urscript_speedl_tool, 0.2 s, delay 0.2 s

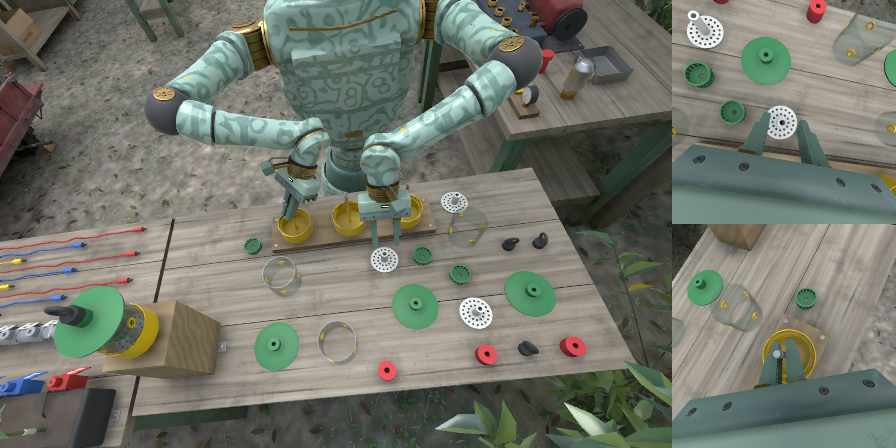R -205 646 420, -42 82 -39, -67 0 74, 7. L 37 658 331, 2 88 -48, -100 0 -4, 38. Base. Camera 1581, -11 86 50, 99 12 0

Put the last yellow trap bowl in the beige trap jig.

speedl(in_tool([0.000, 0.000, 0.000, 0.00, 0.00, 0.00]), a=5) # right
rq_move(255) # right
speedl(in_tool([-0.007, 0.002, 0.016, 0.00, 0.00, 0.00]), a=5) # left
rq_move(167) # left
set_base([0.000, 0.000, 0.00])
